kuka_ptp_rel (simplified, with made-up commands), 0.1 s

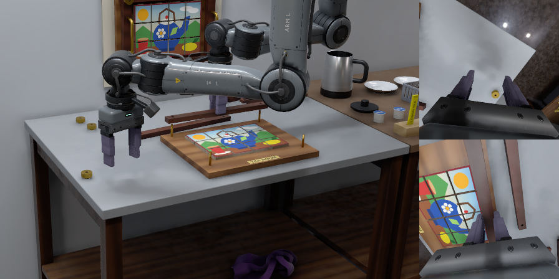R joints -2 16 -53 108 62 -99 122, 292 -94 81, 0 1 -100, 77 -64 -1, 23. L joints -8 0 7 103 8 -95 -37, 382 301 72, 0 0 -100, 39 92 0, 64. Torso joints 537. Base. Camera -310 1622 707, 32 -87 -37, -93 -35 3

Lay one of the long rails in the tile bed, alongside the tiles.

R: PTP_REL {A1 -0.18, A2 -0.20, A3 0.20, A4 -0.20, A5 0.02, A6 0.24, A7 -0.25}
R: GRIP(0.0)
